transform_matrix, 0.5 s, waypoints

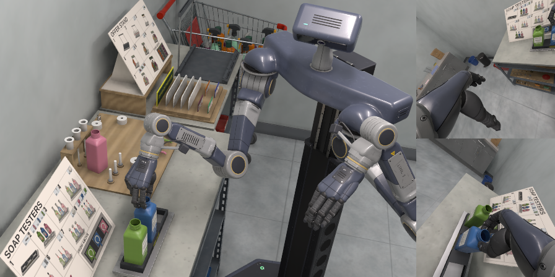R 588 -117 181, -1 0 -100, 86 51 -1, 24, tips 15 26 124, 24 66 125, 6 66 125, -10 43 56, -22 42 51. L 349 351 381, 0 0 -100, -100 0 0, 96, tips 15 12 123, 21 -106 124, 4 -106 125, -13 -107 122, -28 -104 102. Base. Camera 1238 943 1286, -52 -63 -57, -80 60 6
right matrix: -0.506 0.862 -0.011 0.588 0.862 0.506 0.005 -0.117 0.009 -0.007 -1.000 0.181; gripper: 0.024; thumb: 0.015 0.026 0.124; index: 0.024 0.066 0.125; middle: 0.006 0.066 0.125; ring: -0.010 0.043 0.056; little: -0.022 0.042 0.051
left matrix: 0.000 -1.000 -0.003 0.349 -1.000 0.000 -0.003 0.351 0.003 0.003 -1.000 0.381; gripper: 0.096; thumb: 0.015 0.012 0.123; index: 0.021 -0.106 0.124; middle: 0.004 -0.106 0.125; ring: -0.013 -0.107 0.122; little: -0.028 -0.104 0.102
base: 0.000 0.000 0.000

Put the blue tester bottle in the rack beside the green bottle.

right matrix: -0.506 0.862 -0.011 0.587 0.862 0.506 0.004 -0.117 0.009 -0.007 -1.000 0.174; gripper: 0.010; thumb: 0.017 0.047 0.118; index: 0.022 0.055 0.121; middle: 0.006 0.058 0.122; little: -0.021 0.041 0.052
